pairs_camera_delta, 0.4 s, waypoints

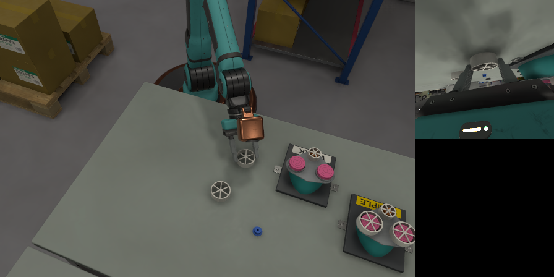R 118 54 1031, 16 97 16, 97 -19 15, 56. Camera 884, 0 -59 -80

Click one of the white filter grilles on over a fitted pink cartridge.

position x=+36 y=-32 z=-69 rotation rx=-0.3 ry=-2.1 rz=-3.5 grip=-10
